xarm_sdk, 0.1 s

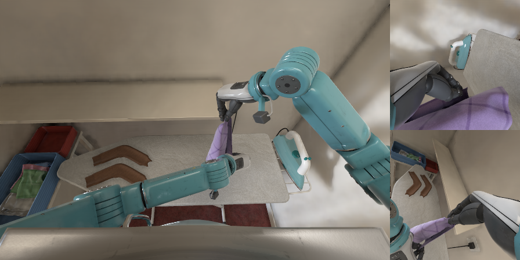R 409 -92 1309, 0 0 -100, 68 73 0, 0, tips 16 45 125, 23 52 126, 5 48 126. L 387 -144 1093, 64 8 -76, -13 99 0, 0, tips 15 -40 124, 21 -48 125, 5 -46 125. Base. Head 0 54. Camera 84 0 1699, 58 0 -81, 0 -100 0
right.set_servo_cartesian([408.9, -91.8, 1308.7, -179.9, -0.2, 137.2])
right.set_gripper_position(0)
right.move_thumb(15.7, 45.0, 125.1)
right.move_index(22.7, 52.4, 126.3)
right.move_middle(4.6, 48.3, 126.0)
left.set_servo_cartesian([387.1, -143.8, 1092.8, 180.0, 40.2, -172.8])
left.set_gripper_position(0)
left.move_thumb(15.2, -39.7, 124.5)
left.move_index(21.4, -47.8, 124.8)
left.move_middle(5.3, -45.5, 124.8)
base.move(0.0, 0.0, 0.0)
head.move(-0.1, 54.4)

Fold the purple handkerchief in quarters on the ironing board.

right.set_servo_cartesian([409.0, -91.9, 1308.9, -179.9, -0.1, 137.2])
right.set_gripper_position(5)
right.move_thumb(19.4, 79.6, 108.1)
right.move_index(18.0, 27.4, 114.0)
right.move_middle(5.0, 36.5, 118.5)
left.set_servo_cartesian([387.1, -143.8, 1092.7, 180.0, 40.2, -172.8])
left.move_thumb(19.1, -70.9, 109.0)
left.move_index(17.7, -26.5, 113.4)
left.move_middle(5.7, -36.1, 118.9)
